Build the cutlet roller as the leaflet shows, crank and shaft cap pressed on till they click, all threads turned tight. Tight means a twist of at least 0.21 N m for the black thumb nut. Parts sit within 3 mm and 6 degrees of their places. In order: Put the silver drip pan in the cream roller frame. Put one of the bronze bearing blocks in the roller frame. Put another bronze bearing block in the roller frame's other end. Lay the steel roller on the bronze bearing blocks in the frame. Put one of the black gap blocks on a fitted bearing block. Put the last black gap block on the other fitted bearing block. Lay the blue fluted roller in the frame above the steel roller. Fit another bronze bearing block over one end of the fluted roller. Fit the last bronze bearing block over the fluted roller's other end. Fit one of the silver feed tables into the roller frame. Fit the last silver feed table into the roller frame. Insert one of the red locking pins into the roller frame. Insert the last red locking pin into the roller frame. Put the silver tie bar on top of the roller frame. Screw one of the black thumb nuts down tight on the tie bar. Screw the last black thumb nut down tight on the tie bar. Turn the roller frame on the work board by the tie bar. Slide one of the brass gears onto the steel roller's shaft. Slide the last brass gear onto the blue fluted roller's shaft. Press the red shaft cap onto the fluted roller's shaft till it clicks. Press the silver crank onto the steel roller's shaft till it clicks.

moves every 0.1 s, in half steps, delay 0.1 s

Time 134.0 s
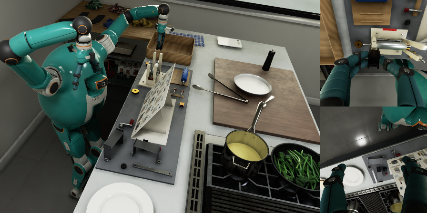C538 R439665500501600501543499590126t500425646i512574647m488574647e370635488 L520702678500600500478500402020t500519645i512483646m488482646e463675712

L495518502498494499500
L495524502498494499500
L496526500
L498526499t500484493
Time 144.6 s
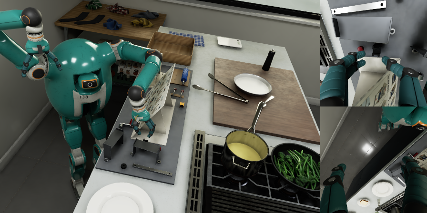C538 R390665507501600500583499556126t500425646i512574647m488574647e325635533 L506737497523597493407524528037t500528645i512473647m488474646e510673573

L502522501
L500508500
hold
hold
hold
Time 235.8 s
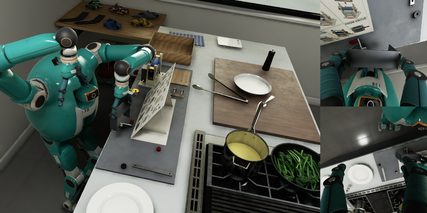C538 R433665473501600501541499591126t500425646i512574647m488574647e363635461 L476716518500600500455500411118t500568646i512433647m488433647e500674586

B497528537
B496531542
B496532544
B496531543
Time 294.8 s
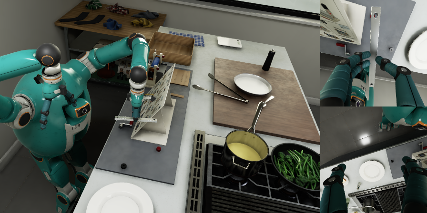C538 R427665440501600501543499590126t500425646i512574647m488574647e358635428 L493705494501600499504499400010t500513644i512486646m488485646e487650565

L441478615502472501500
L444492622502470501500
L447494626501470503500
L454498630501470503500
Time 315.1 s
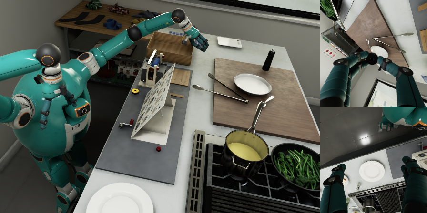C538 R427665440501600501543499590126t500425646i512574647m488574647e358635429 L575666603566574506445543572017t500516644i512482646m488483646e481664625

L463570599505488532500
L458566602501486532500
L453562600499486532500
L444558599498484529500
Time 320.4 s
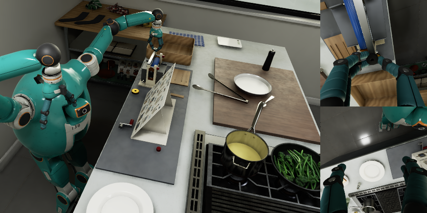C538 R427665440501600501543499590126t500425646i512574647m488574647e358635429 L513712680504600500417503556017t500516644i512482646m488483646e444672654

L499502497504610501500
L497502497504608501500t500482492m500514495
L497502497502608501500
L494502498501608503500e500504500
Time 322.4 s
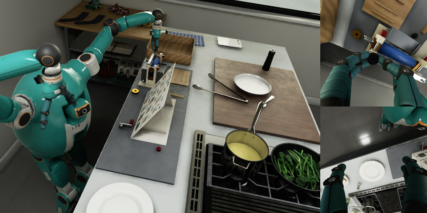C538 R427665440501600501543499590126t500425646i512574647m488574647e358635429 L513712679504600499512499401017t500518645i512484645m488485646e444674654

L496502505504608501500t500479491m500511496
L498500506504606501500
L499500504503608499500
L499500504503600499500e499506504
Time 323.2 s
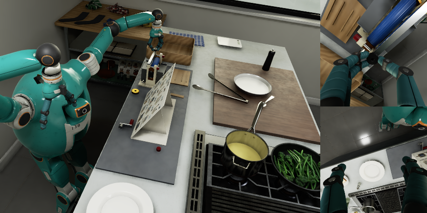C538 R427665440501600501543499590126t500425646i512574647m488574647e358635429 L513712679503600499413503452017t500517645i512482646m488484646e444675655

L501502503t500486495i500510497m500509497
L504502501500498504500t500495498i500504499m500503499
L504502500502496507500t500501500i500499500m500499500
L504504500500492504500t500502500i500498500m500498500
L504504501499482502500t500503500i500496500m500497500
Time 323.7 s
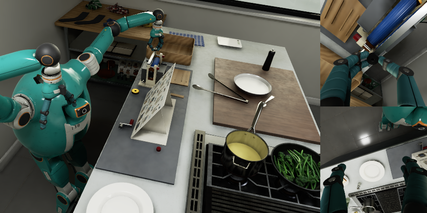C538 R427665440501600501543499590126t500425646i512574647m488574647e358635429 L513712679501600500413501450019t500518645i512482646m488483646e446674654

L502502501500448500500m500496500
L502500501501412498500t500502500m500497500
L500500500501394498500i500500499
L501500498501390498500t500500499i500501500
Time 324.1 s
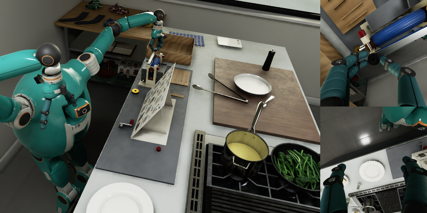C538 R427665440501600501543499590126t500425646i512574647m488574647e358635429 L513713680500600500437500422026t500522645i512478646m488480646e447674653

L501500498501390498500e501506503
L500500500500390500500i500500501m500499500
L500500500500392500500t500501500i500499500
L500500500502392501500t500501501i500499500m500499500
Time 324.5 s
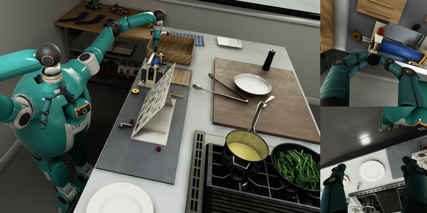C538 R427665440501600501543499590126t500425646i512574647m488574647e358635429 L513713679500600499514499401026t500522644i512479646m488479646e447674654

L500500500503390499500t500501501i500499500m500499500
L500500500501390498500
L500500500501390498500
L500500500501392498500i500499500e501506503
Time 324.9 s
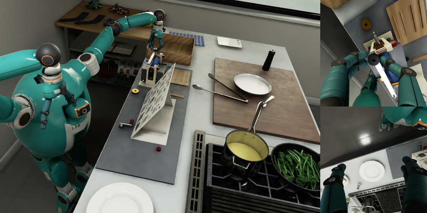C538 R427665440501600501543499590126t500425646i512574647m488574647e358635429 L513713679500600500582500443029t500523645i512478646m488478646e447673653

L500500500501390498500
L500500500500390500500
L499502502500390500500
L500500500500390500500
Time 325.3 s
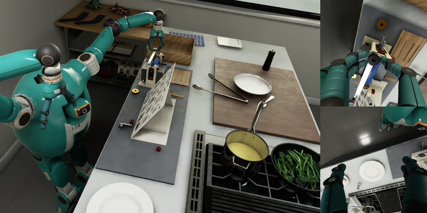C538 R427665440501600501543499590126t500425646i512574647m488574647e358635429 L513713679500600500598500520029t500524645i512477646m488478646e447674653

L500500500503392499500
L500500500503390499500
L500500500501390498500e499506502
L500500500500392500500
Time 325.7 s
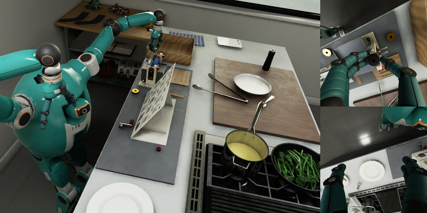C538 R427665440501600501543499590126t500425646i512574647m488574647e358635429 L513713679500600500552500586029t500524645i512477646m488478646e446673653

L500500500500392500500
L500500500501390498500
L500500500501390498500
L500500500501390498500
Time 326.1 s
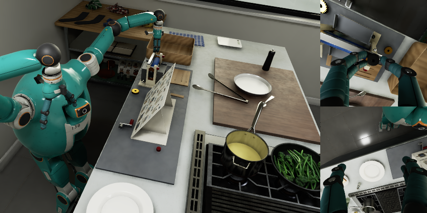C538 R427665440501600501543499590126t500425646i512574647m488574647e358635429 L513713679500600500473500596029t500524645i512477646m488478646e446673653

L501500498500390500500
L500502500500392500500e502504501
L500500500501392498500
L500500500501398498500
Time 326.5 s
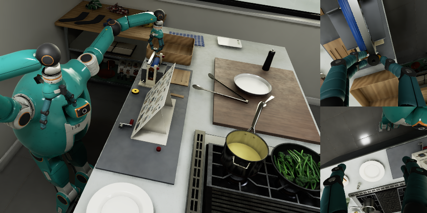C538 R427665440501600501543499590126t500425646i512574647m488574647e358635429 L513713679500600500411500546029t500524645i512477646m488478646e447673653

L500500500500436500500
L500500500500476500500
hold
hold
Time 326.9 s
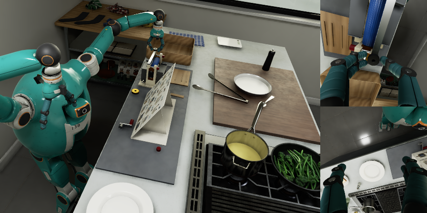C538 R427665440501600501543499590126t500425646i512574647m488574647e358635429 L513713679500600500400500499029t500524645i512477646m488478646e446673653

L500500500500502500500t500496500i500503500m500503500
Lt500495500i500504500m500504500
L500500500500504500500t500495500
L500500500500506500500t500499500i500504500m500504500
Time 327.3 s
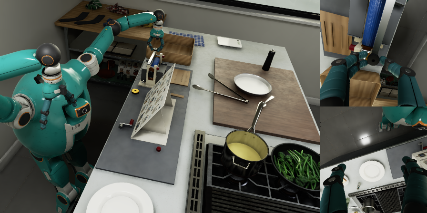C538 R427665440501600501543499590126t500425646i512574647m488574647e358635429 L513713679500600500400500500025t500521646i512479646m488480646e446673653

L500500500500512500500t500499499i500499500m500499500
L502500501500522500500t500489496i500507498m500507498
L502500501500556500500t500478490i500515494m500514494
L502500501499590502500t500472486i500521492m500520492
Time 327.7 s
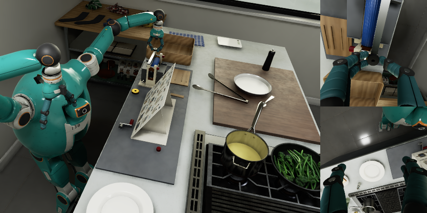C538 R427665440501600501543499590126t500425646i512574647m488574647e358635429 L513713679500600500400500510021t500519645i512481646m488482646e446673653

L503500499499606502500i500518493
L503498499500610500500t500475488i500518493e501508503
L501498498498610499500t500476488i500517493m500517493
L501498498497610501500t500477489i500516494m500516494
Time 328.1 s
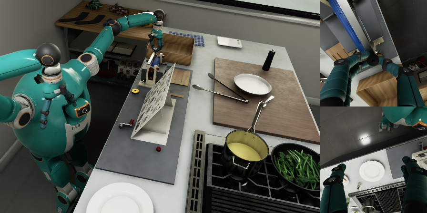C538 R427665440501600501543499590126t500425646i512574647m488574647e358635429 L513713680500600500432500573016t500517644i512484645m488484645e446673653

L501498498499608502500m500515494
L501498496500608500500t500478489i500515494
L500498496500608500500t500478490
L499498497499610502500t500479490
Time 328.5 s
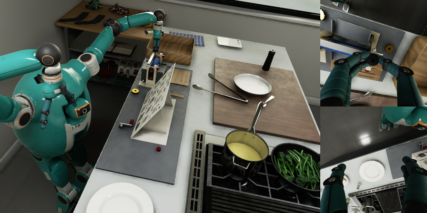C538 R427665440501600501543499590126t500425646i512574647m488574647e358635429 L514713680500600500506500600016t500517644i512484645m488484645e446673653

L499498497499610502500e502506501
L499498497499610502500i500514495m500514495
L497498497499610502500
L496498499499608502500
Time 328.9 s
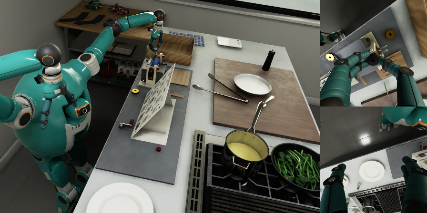C538 R427665440501600501543499590126t500425646i512574647m488574647e358635428 L514713680500600500577500564016t500517645i512484646m488484645e447674653

L496498499499608502500
L496498499500608500500
L496498500500608500500e499506504
L496498500499608502500t500480491
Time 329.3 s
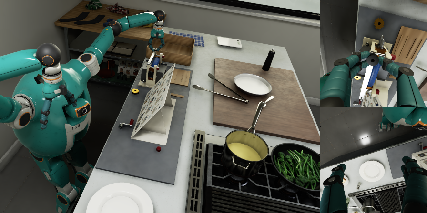C538 R427665440501600501543499590126t500425646i512574647m488574647e358635428 L514713679500600500599500489016t500517645i512483646m488484646e447673653

L497498501499610502500
L497498503499608502500
L497498503499608502500
L497498503499608502500
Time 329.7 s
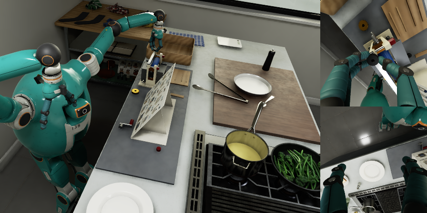C538 R427665440501600501543499590126t500425646i512574647m488574647e358635428 L514713679500600500560500420016t500517645i512483646m488484646e447674653

L499498504500608500500e499506502
L493498502499610502500t500480491i500509496m500515494
L486498503499610504500t500481492i500499500m500519493
L480498508500610504500i500501500m500517494
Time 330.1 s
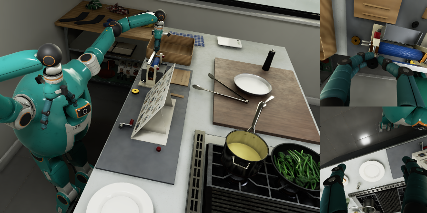C538 R428665440500600501543499590126t500425646i512574647m488574647e358635428 L516713678502600500484500401012t500516645i512495642m488480647e447674653

L483500511501610503500t500487495i500500501m500515495
L484500513501600503500t500488495i500500501m500514496
L487500517501562503500t500489495i500498501m500512496
L489500517t500490496i500497501m500511497
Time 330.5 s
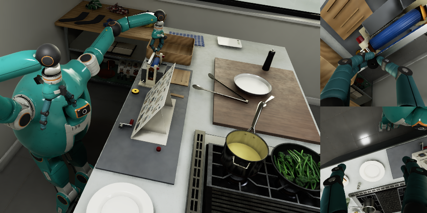C538 R427665439501600501543499590126t500425646i512574647m488574647e358635428 L515713677501600499418501443011t500515645i512494643m488481647e447674653

L491500518501502503500t500492497i500496501m500509497
Lt500493498i500496502m500508498
Lt500493498
Lt500495498m500506498
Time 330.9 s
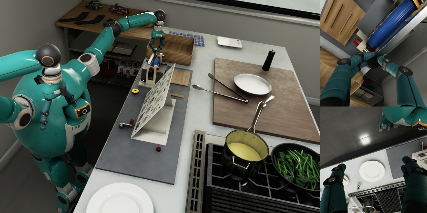C538 R427665439501600501543499590126t500425646i512574647m488574647e358635428 L515713677500600499412500453014t500516645i512490644m488480647e447674653

L492502516502496501500t500498499i500501499m500502499e499508504
L492502516502494501500t500500499m500499500
L494502511502490501500t500501499i500499499m500497500
L495502509502480501500t500501499i500497499m500496500
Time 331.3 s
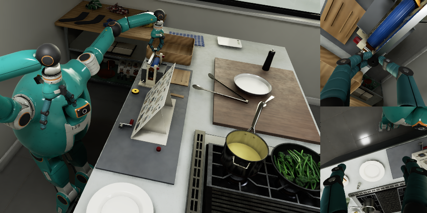C538 R427665440501600501543499590126t500425646i512574647m488574647e357635429 L514713678501600499412500452017t500519646i512489645m488480647e447675654

L495500509502444501500t500503500i500496500m500495500
L495500509502408501500t500504500i500491501m500498500
L495502507503390499500t500504500i500489502
L499502504501386498500i500489502
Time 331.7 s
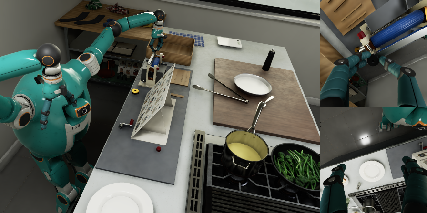C538 R427665440501600501543499590126t500425646i512574647m488574647e358635429 L514713679500600500436500423025t500522645i512484644m488476647e447674653

L500500500501388498500t500501500i500494502
L500500500501390498500i500499501m500501500e501506503
L500500500500390500500i500502500
L500500500500390500500
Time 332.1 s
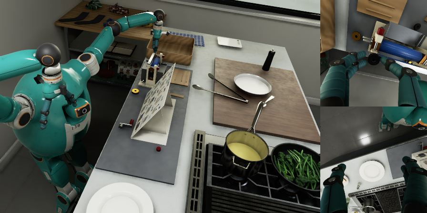C538 R427665440501600501543499590126t500425646i512574647m488574647e358635429 L513713679500600500514500401032t500524645i512475647m488476647e446674654

L500500500503390499500
L500500500503390499500
L500500500501390498500
L500500500501390498500
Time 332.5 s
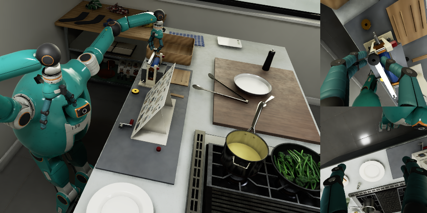C538 R427665440501600501543499590126t500425646i512574647m488574647e358635429 L513713679500600500582500443031t500524645i512477646m488477647e447674653

L500500500501390498500e501506503
L500500500501390498500
L500500500500392500500
L499500502500390500500
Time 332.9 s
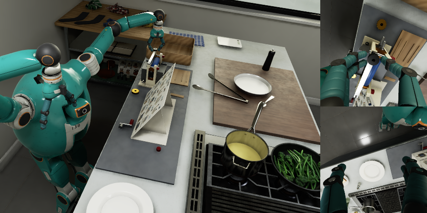C538 R427665440501600501543499590126t500425646i512574647m488574647e358635429 L514713679501600500598499521031t500524645i512477646m488477647e446674654

L500500500501390498500
L503500497501390498500m500503499
L509500493501392498500m500507498
L519500490501390496500m500509497e507504498
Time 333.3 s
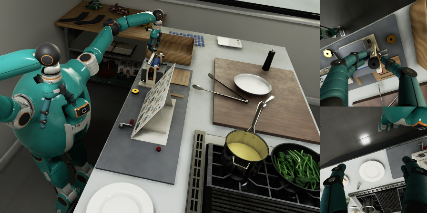C538 R426665440501600501543499591126t500425646i512574647m488574647e358635429 L511713681499600500551501586034t500524645i512477646m488470648e445673654

L528500489502388494500m500512497e509506499
L532502493503388492500m500513497
L532508501504386495500m500512498
L515510506503384499500m500503500
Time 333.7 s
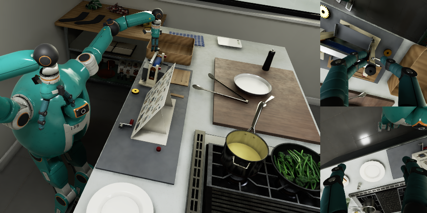C538 R426665439501600501543499590126t500425646i512574647m488574647e357635428 L511712679500600500474500597030t500524645i512477646m488479645e446673653

L499500502501388498500m500497501
L494498500501390498500i500498501m500495502
L498498499501390498500e497502501
L502502501503396499500
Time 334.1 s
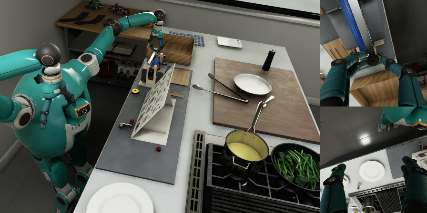C538 R426665440501600501543499590126t500425646i512574647m488574647e358635429 L513713679500600500411500546029t500524645i512477646m488479646e447672653

L502502501503434499500
L498500499500476500500
hold
hold
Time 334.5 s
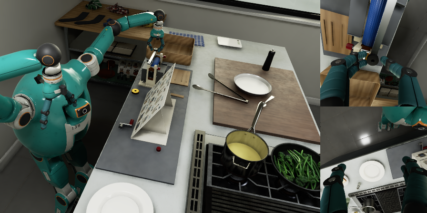C538 R427665440501600501543499590126t500425646i512574647m488574647e358635428 L513713679500600500400500497030t500524645i512477647m488478647e446673653

L502500501500502500500t500496500i500504500m500504500
Lt500495500i500505500m500505500
L500500500500504500500i500505500m500505500
L500500500500506500500t500495500i500505500m500504500
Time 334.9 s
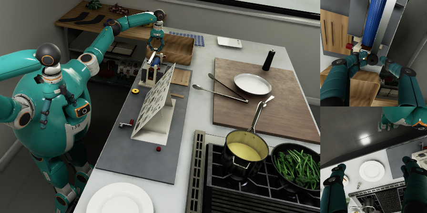C538 R427665440501600501543499590126t500425646i512574647m488574647e358635428 L513713679500600500400500498025t500522645i512479647m488480647e447673653

L498500499500512500500t500495498i500504498m500505498
L498500499500522500500t500487495i500510496m500511496
L498500499500556500500t500484492i500513494m500515494
L498498499499590502500t500483492i500514495m500515494
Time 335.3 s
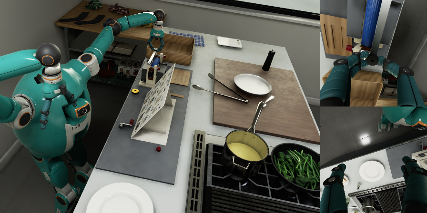C538 R427665440501600501543499590126t500425646i512574647m488574647e358635428 L513713679500600500400500508018t500517645i512482646m488482647e446673653

L498498499499606502500t500483492i500514495m500516494e502506501
L499498497499608502500t500481491i500516494m500518493
L499498497499610502500t500480490i500518493
L495500496499612504500t500478489i500523491m500515493
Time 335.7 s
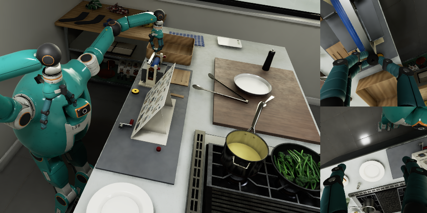C538 R427665440501600501543499590126t500425646i512574647m488574647e358635428 L514713680501600500430501572018t500517644i512479646m488485646e447673653

L495498496499612502500i500517493m500516493
L495498496499610502500t500478490i500516494m500516494
L495498496499608502500e499508504
L495498496499610502500
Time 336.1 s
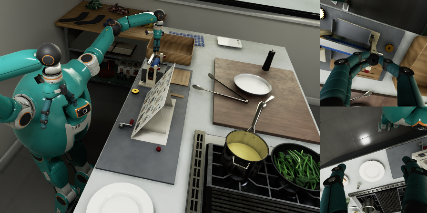C538 R427665440501600501543499590126t500425646i512574647m488574647e358635428 L514713680501600500505500600016t500518644i512484645m488485645e447673653

L494498498499610502500t500479490i500514495m500514495
L494498498501608503500
L494498498499608502500t500480491i500512495m500512495
L494498498499610502500t500481491
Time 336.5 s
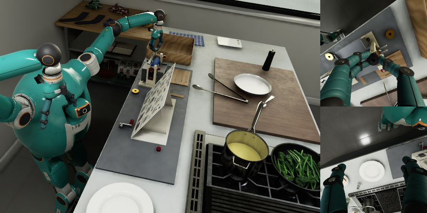C538 R427665440501600501543499590126t500425646i512574647m488574647e358635429 L514713679501600500576500565016t500518645i512484646m488486646e447673653

L494498500499610502500t500481492i500512496m500511496
L494498500499608502500e499506502
L494498500499608502500
L494498500499608502500
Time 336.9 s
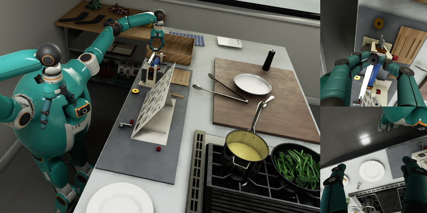C538 R427665440501600501543499590126t500425646i512574647m488574647e358635429 L514713679500600500599500489017t500518645i512484646m488486646e447674653

L494498500499610502500
L494498500499608502500t500482492i500511495m500510496
L496498500499610502500i500511496
L496498500499610502500m500509497e500504500
